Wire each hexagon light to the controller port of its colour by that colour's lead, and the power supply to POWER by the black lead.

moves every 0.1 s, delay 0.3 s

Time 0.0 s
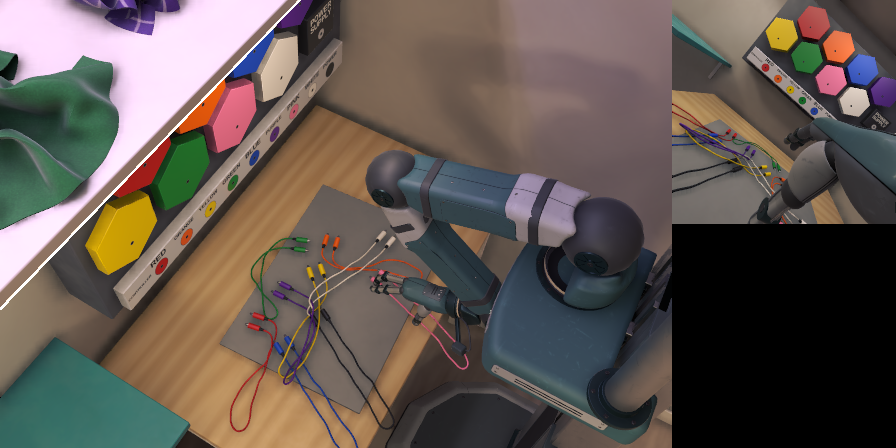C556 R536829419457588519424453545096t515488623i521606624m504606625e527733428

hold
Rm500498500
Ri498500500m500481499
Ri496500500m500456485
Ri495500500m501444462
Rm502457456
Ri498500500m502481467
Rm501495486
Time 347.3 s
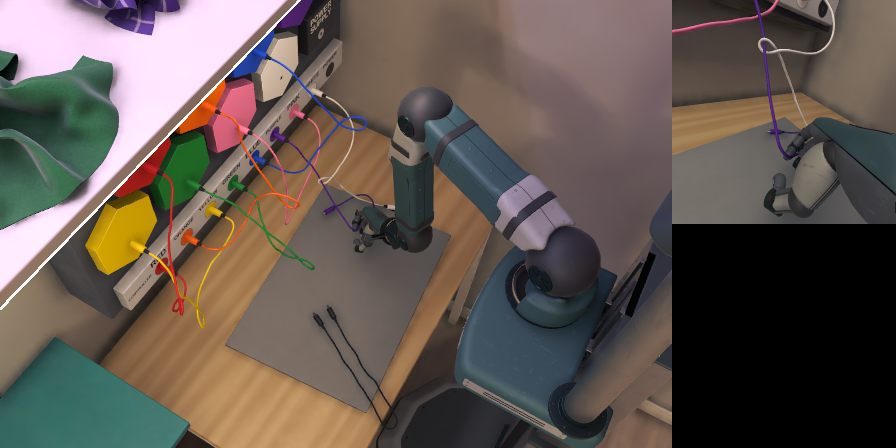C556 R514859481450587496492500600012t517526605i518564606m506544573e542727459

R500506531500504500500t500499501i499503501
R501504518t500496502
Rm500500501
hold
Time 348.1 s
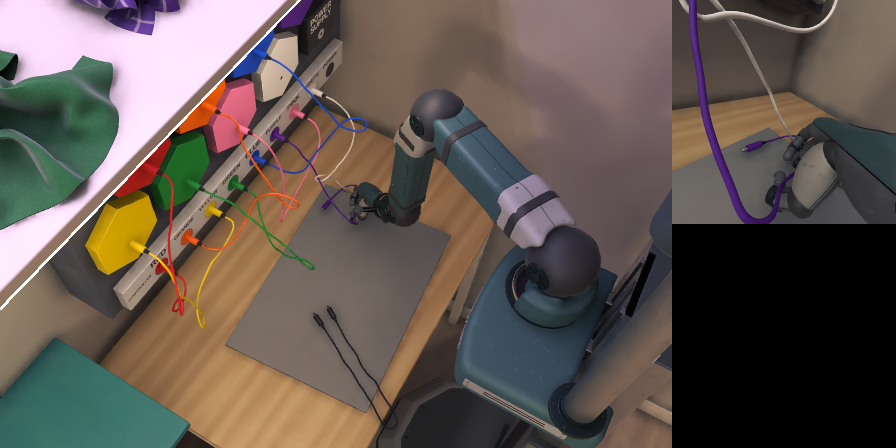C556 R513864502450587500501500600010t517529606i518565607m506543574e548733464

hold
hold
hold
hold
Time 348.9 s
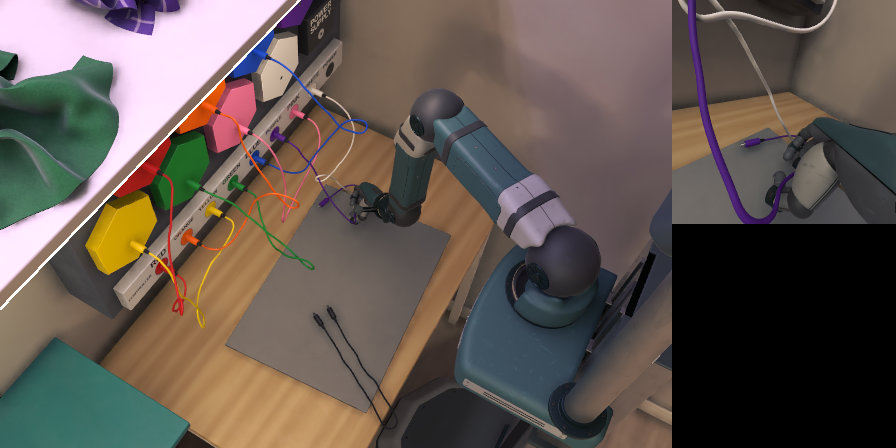C556 R513864502450587500501500600010t517529606i518565607m506543574e548733464

hold
Rt499490501i499510500
Rt497483507i497520510
Rt498480514i498522516
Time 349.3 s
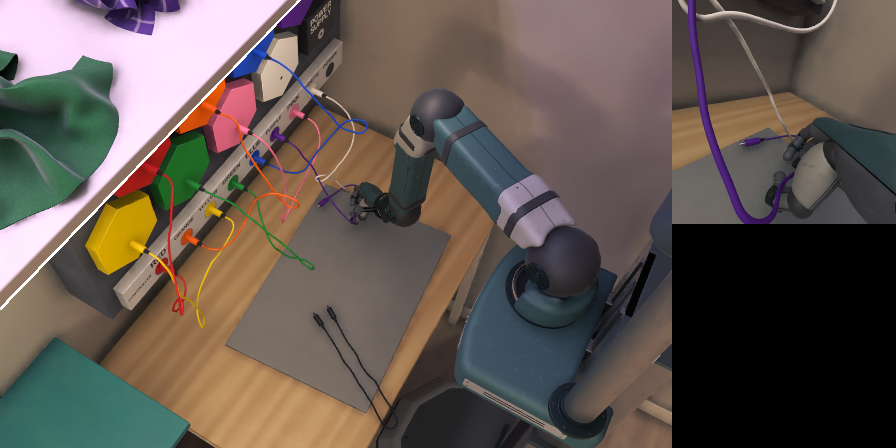C556 R513864502450587500501500600010t517529606i518565607m506543574e548733464

Rt499483515i499515514
Ri500506507
Ri500501502
hold
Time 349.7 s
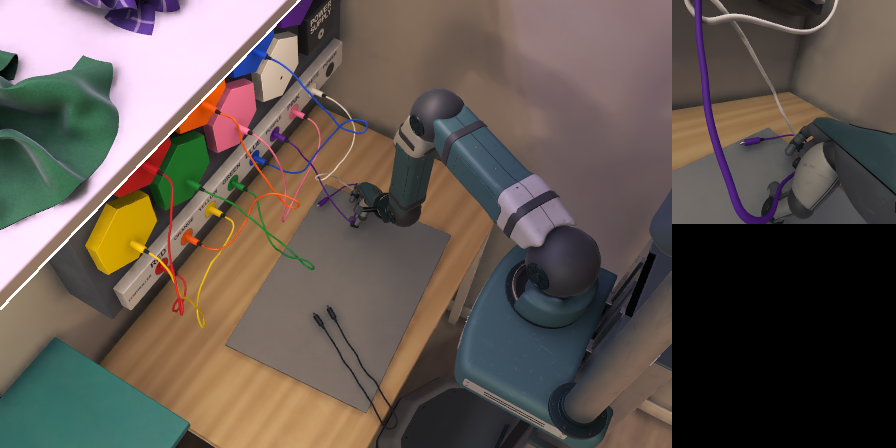C556 R513864502450587500501500600034t515514614i515583617m506543574e548733464

hold
hold
hold
R501497500500499499500
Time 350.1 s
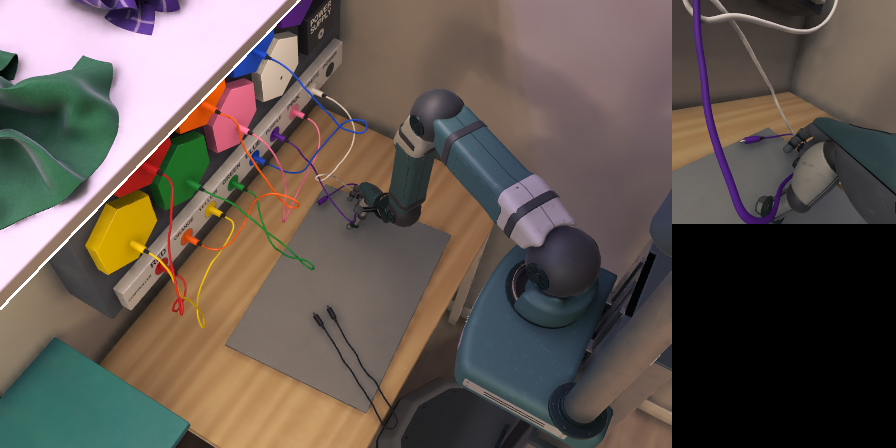C556 R513864502450587500501500600047t516504624i515589624m506543574e548733464

R504489499500498497500
R507481498501497496500
R509476497501496494500
R511475497500496493500
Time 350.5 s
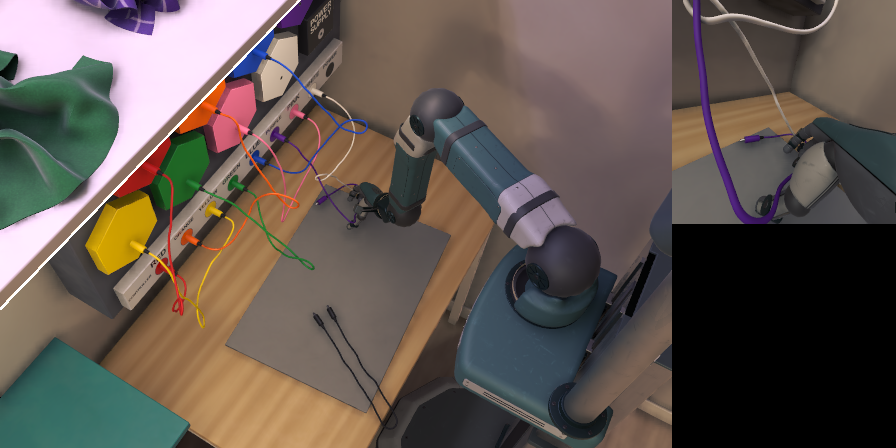C556 R513864502451587500500500600047t515504624i515589624m506543574e548732464

R513475498500496493500
R515476500500496493500
R519479502501495492500
R523483504501496491500
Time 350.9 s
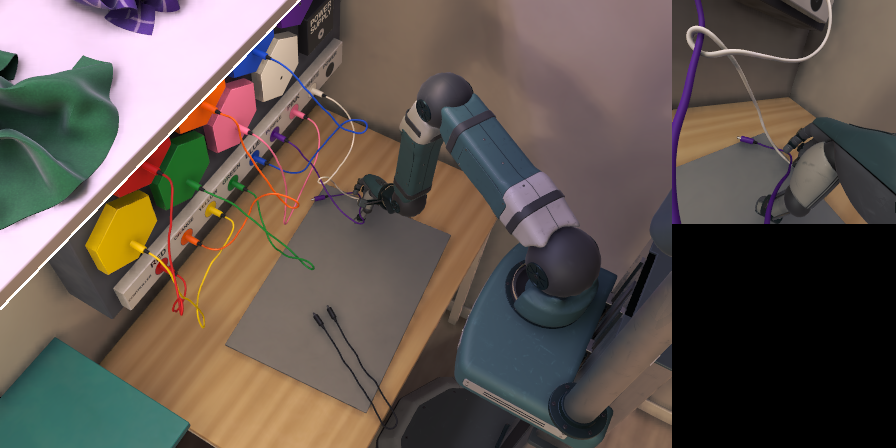C556 R517855501458591498495499600047t515504624i515589624m506543574e550721464

R528488506501497491500
R531492509501497491500
R533495511501497491500
R534496511501498491500
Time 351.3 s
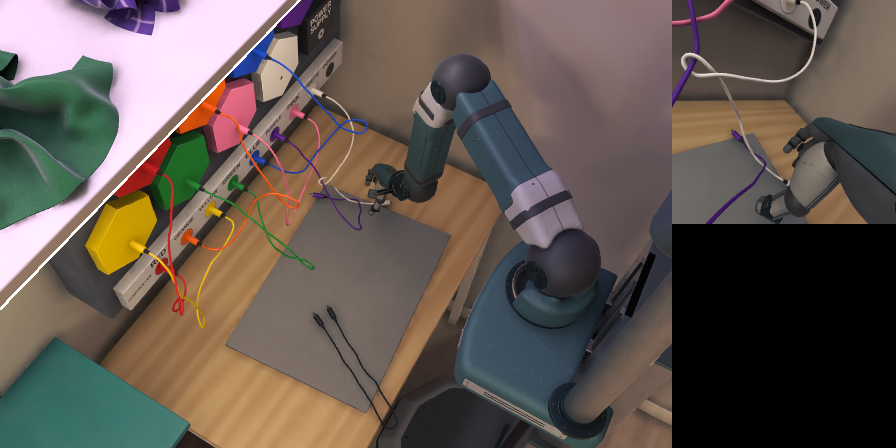C556 R526846502469595497489499599047t515504624i515589624m506543574e556710463

R534497511501498492500
R533497510501498492500
R528498509500498493500
R520498507500499495500
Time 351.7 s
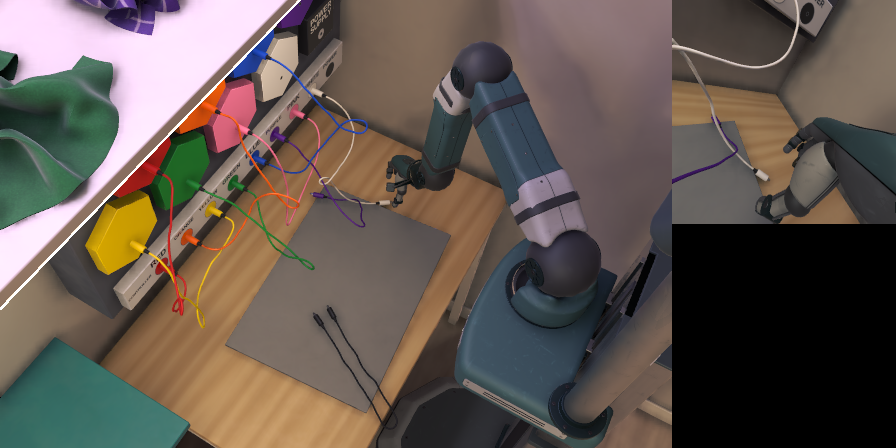C556 R538843506480598498485499599047t515504624i515589624m506543574e564706465

R511499504
hold
hold
hold
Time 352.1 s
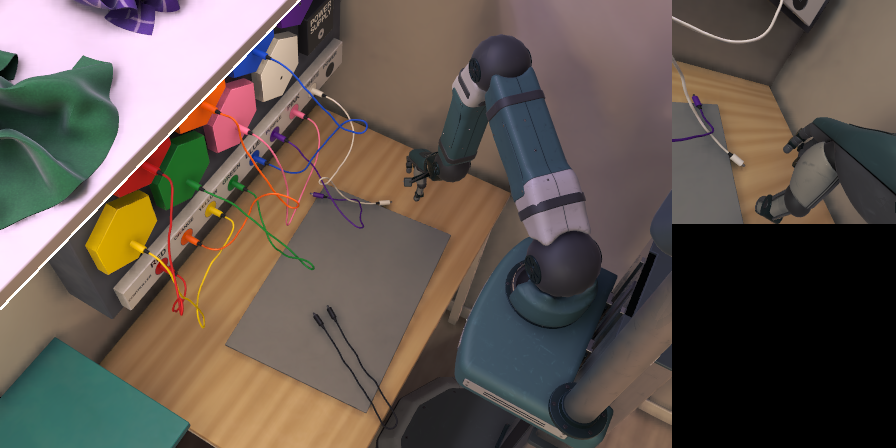C556 R552842510491600498482500598047t515504624i515589624m506543574e571704467

R491510504500498500500t500504496i500494491
R480522509500496500500t501510489i501488483
R471536513500495500500t500511484
R470544513500495500500t500510486i501491491
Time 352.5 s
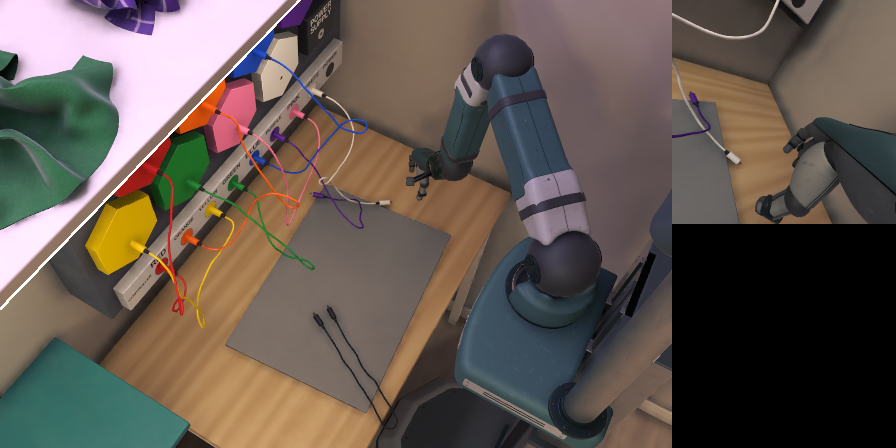C556 R552843510491600498481500598047t516504623i515589624m506543574e571704467

R480542508500496500500t500509492i501491498
R492534502t501509497i501489500
R499519499t502510499i501495500
R500506500t501506500i500498500
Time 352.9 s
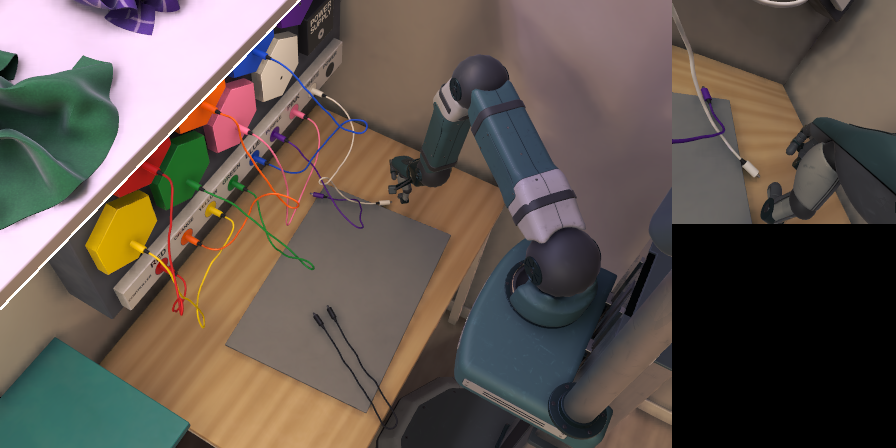C556 R542856515492600497475501597029t516516609i516576608m506543574e565718470

Rt500500499i501496498m500500499
Rt499497500i500498500m500500501
Rt500501500i500498500m500500501
Rm500500501
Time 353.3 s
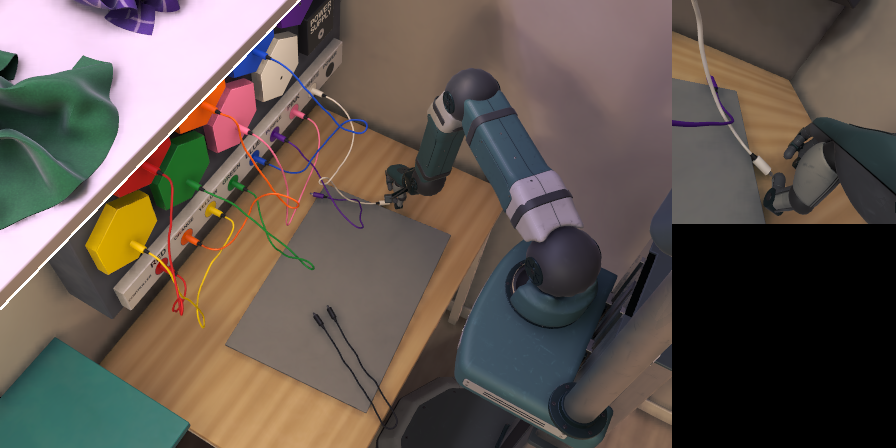C556 R540865515492600497474501596014t517526606i517568608m506543574e563727472

Rt501504500
Rt500506498i501493497m500500498
R495501499497500499500t500501500i500498500m500500499
R490504499493500498500i500501501
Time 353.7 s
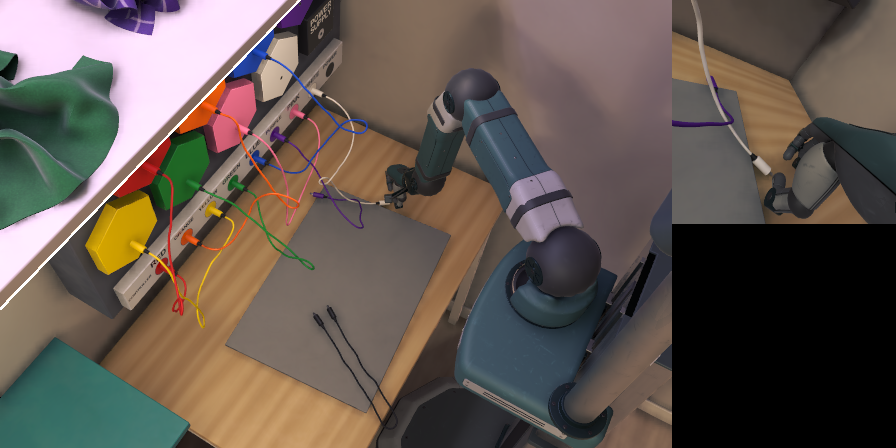C556 R540865515492600497474500596012t517527606i517565608m506543575e563727472

R487506499490500497500m500500501
R486509498489500497500
R490512498492500498500
R496514499496500499500
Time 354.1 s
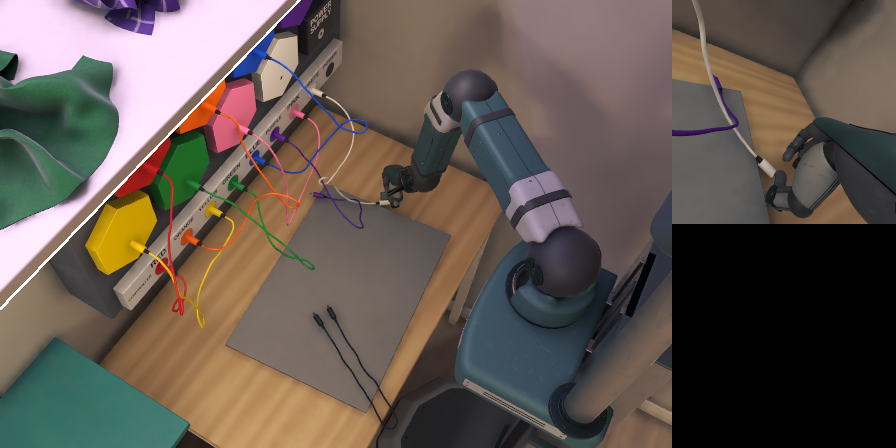C556 R538867515493599491474507596009t517529606i518564608m506543573e562727471

R499512500
R500510500
hold
R500502500
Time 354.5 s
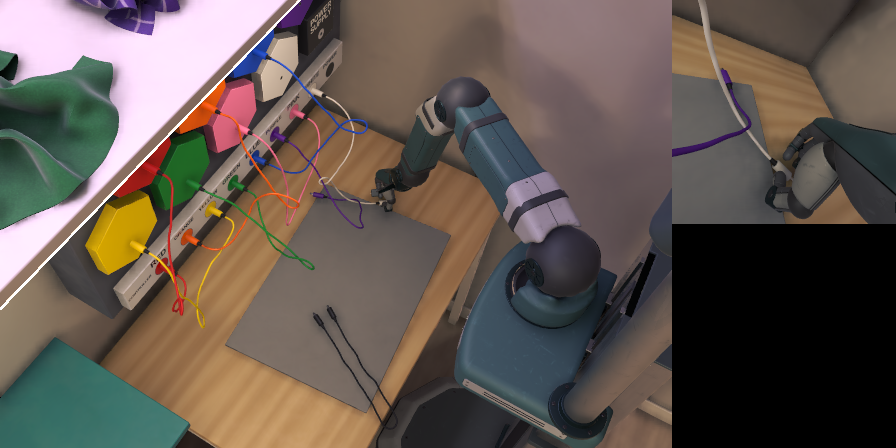C556 R534872514496598481474518595010t517529606i518565608m506543574e560732471

hold
hold
hold
hold
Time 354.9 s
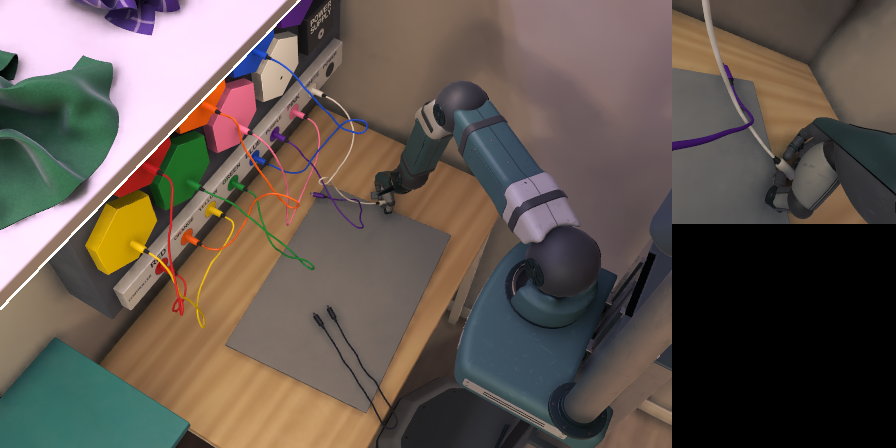C556 R534874514496598481474517595010t517529606i518565608m506543574e559734471

Rt500501500i500499500
Rt500505500i500495500
hold
Ri500495500
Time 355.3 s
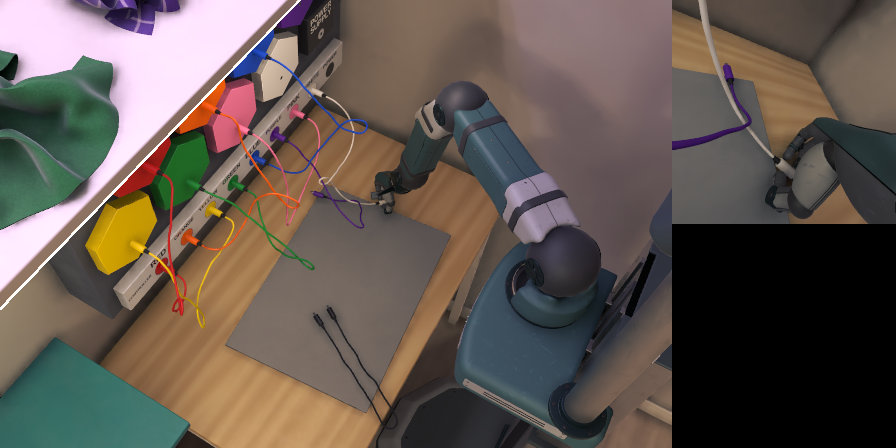C556 R534874514496598481474517595010t517529606i518565608m506543574e559734471

Ri501495500
Rt500502500i501494499
Rt500497500i500499499
Rt500499499i500499498m500500498
